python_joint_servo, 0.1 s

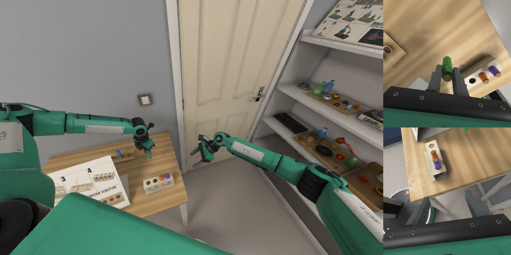R joints 62 12 -88 74 -74 56 -69, 535 138 147, -31 63 -71, 90 45 0, 70. L joints 88 67 -119 106 79 -62 29, 501 410 153, 0 1 -100, -25 -97 -1, 21. Torso joints 819. Base. Camera 135 27 794, 69 21 -69, 29 -96 0
right.servo_j([1.083, 0.205, -1.530, 1.289, -1.286, 0.984, -1.210])
right.gripper.move(0.070)
left.servo_j([1.544, 1.161, -2.074, 1.858, 1.382, -1.076, 0.499])
left.gripper.move(0.021)
torso.move(0.819)
base.move(0.000, 0.000, 0.000)

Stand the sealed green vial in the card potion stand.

left.servo_j([1.522, 1.173, -2.100, 1.996, 1.282, -1.070, 0.661])
left.gripper.move(0.016)
